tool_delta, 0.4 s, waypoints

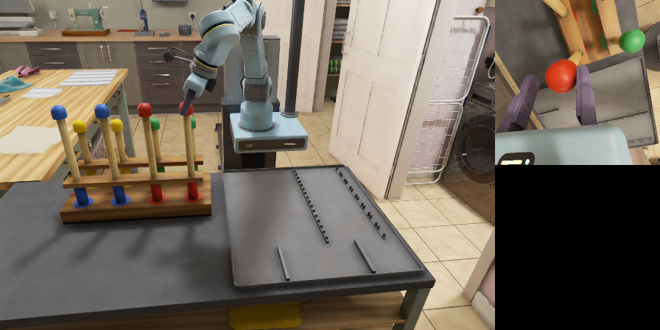R -149 288 828, -44 90 2, 5 0 100, 47. Base. Camera 1478, 1 49 87, 100 -1 0

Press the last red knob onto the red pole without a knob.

R506502489500500500501 B500500500
